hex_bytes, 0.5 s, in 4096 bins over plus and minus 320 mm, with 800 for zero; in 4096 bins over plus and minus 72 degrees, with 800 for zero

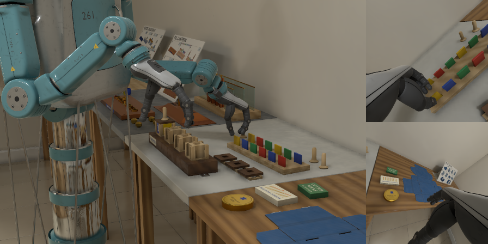R -48 311 1334, 0 100 0, 89 0 -45, 96, tips 15 -12 123, 21 106 124, 4 106 125. L 159 492 1903, 0 100 0, -91 0 -42, 20, tips 15 -29 125, 21 -64 125, 4 -64 125. Base. Camera 553, -1 23 97, 100 3 0

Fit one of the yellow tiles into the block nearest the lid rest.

8008008008008008000008008008008008008008008008007FE7FD88680D8027FCF247FD7CA7FA800828800800837801800800800
